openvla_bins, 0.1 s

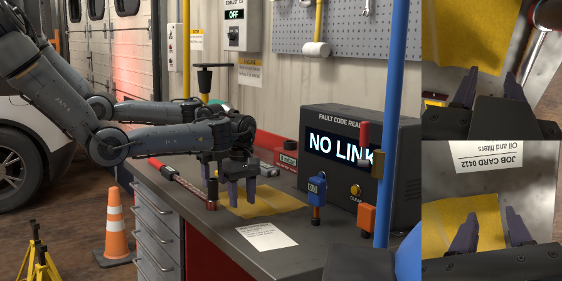R 87 166 1282, 4 97 24, -90 14 -41, 44. L 10 127 1452, 4 97 24, -89 15 -43, 44. Base. Camera 493, 0 -98 -22

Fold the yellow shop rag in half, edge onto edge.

129 135 128 128 129 130 129 128 135 129 128 128 128 128 128 128 128
